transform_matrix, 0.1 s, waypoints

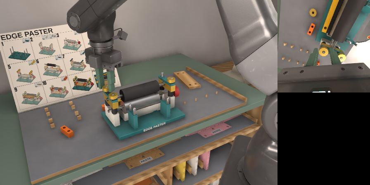R 568 -80 961, 0 0 -100, -99 12 0, 32. Base. Camera 122 483 1319, 44 -76 -48, -87 -49 -4
matrix: -0.116 -0.993 0.001 0.568 -0.993 0.116 -0.001 -0.080 0.001 -0.001 -1.000 0.961; gripper: 0.032
base: 0.000 0.000 0.000

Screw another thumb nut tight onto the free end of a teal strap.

matrix: 0.250 -0.968 0.000 0.569 -0.968 -0.250 0.000 -0.080 0.000 0.000 -1.000 0.961; gripper: 0.018
